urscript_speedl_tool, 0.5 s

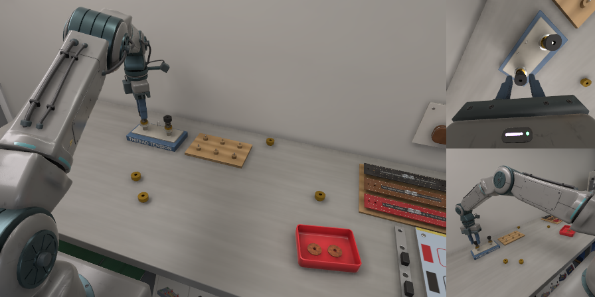R -251 522 920, 1 100 -1, 39 -1 -92, 35. Base. Camera 1435, 2 58 81, 100 -3 0

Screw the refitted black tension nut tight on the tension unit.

speedl(in_tool([0.001, 0.000, 0.000, 0.00, 0.00, 0.23]), a=5)
rq_move(212)
set_base([0.000, 0.000, 0.000])
